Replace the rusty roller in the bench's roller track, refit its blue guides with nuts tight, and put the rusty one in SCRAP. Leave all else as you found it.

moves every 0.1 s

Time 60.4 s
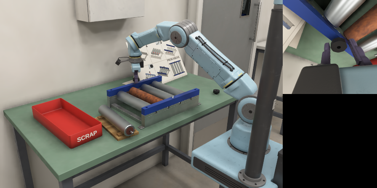C522 R494622602500600500498500400045e546549542

R510500498500556500500e497495490
R509500495500556500500
R506500494501546500500
R503499497501524500500
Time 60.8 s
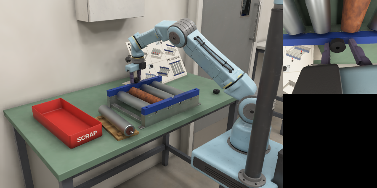C522 R497622600500600500436500423045e544547537

hold
hold
hold
R499500500500495500460
R498500500500487500460
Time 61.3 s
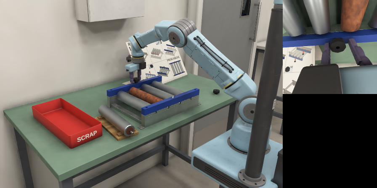C522 R497622600500600500434500425044e544547536

R495500502500470500460
R493500503499453500464
R491500502499445500500
R491500501499443500500
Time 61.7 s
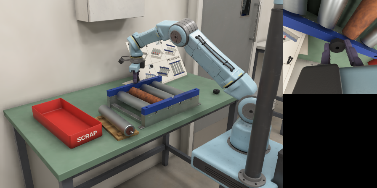C522 R495622601500600500489500401034e546548541

R491500499499444500500
R491500497499443499500
R492500495499443499500
R493500494499444499500
